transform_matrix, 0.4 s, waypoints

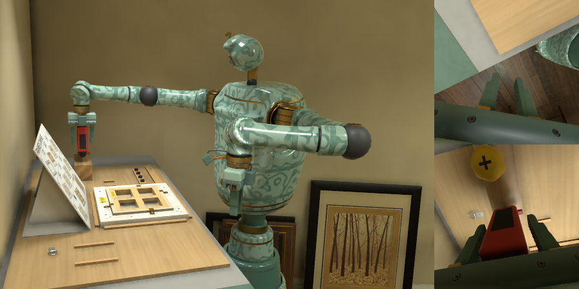R 571 -488 1056, 0 0 -100, -99 17 0, 64. L 365 398 1044, 0 0 -100, -77 -63 0, 24. Base. Camera 944 1241 1450, -50 -83 -22, -86 51 5
right matrix: -0.167 -0.986 0.002 0.571 -0.986 0.167 0.000 -0.488 0.000 -0.002 -1.000 1.056; gripper: 0.064
left matrix: 0.635 -0.773 -0.002 0.365 -0.773 -0.635 0.000 0.398 -0.001 0.002 -1.000 1.044; gripper: 0.024
base: 0.000 0.000 0.000

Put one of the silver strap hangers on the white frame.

right matrix: -0.167 -0.986 0.002 0.562 -0.986 0.167 0.001 -0.484 -0.002 -0.002 -1.000 1.146
base: 0.000 0.000 0.001
